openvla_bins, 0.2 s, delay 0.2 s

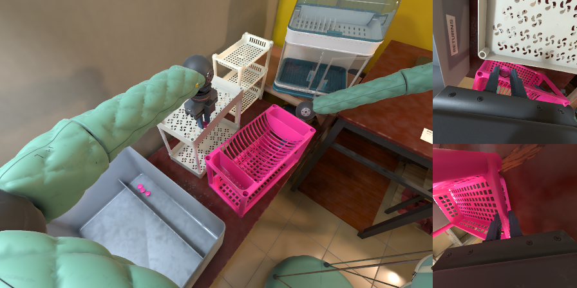R 329 11 1012, -39 79 47, 63 -14 76, 16. L -44 -78 717, 4 58 82, 62 -65 43, 24. Base. Camera 904, -3 -58 -82

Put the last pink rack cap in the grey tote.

128 128 128 128 128 128 0 94 144 118 128 128 128 0 128 128 128
